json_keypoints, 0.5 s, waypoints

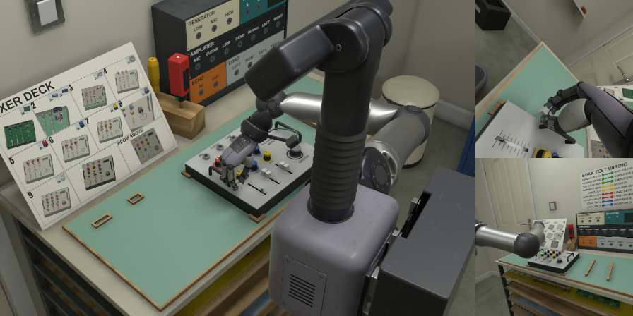R 363 -233 92, 1 1 -100, 39 92 1, 7, tips 13 27 104, 20 47 105, 6 47 105, -8 35 47. Base. Camera -164 585 970, 42 -65 -64, -84 -54 0
{"arm": {"points": [361.4, -234.1, 212.5, 357.4, -245.9, 92.3, 367.9, -221.0, 92.6], "thumb": [12.7, 27.2, 103.9], "index": [19.9, 47.1, 105.0], "middle": [5.7, 46.5, 104.9], "ring": [-8.2, 35.3, 47.5]}, "base": [0.0, 0.0, 0.000]}

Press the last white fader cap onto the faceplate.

{"arm": {"points": [323.4, -276.5, 199.1, 320.9, -286.3, 79.1, 325.4, -266.9, 79.1], "thumb": [14.4, 41.9, 98.8], "index": [18.4, 40.0, 102.1], "middle": [4.9, 38.7, 101.4], "ring": [-8.2, 35.7, 47.1]}, "base": [0.0, -0.1, 0.000]}
